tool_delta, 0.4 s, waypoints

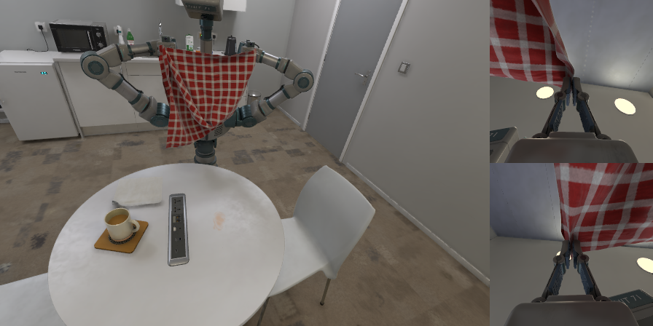R -286 195 958, 17 -8 -98, 98 0 17, 4. L 60 191 1018, 18 -7 -98, 98 0 18, 3. Base. Camera 1562, 6 57 82, 100 -10 0

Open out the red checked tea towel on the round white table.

R477500484500491500496 L477501484499491501503 B500500500
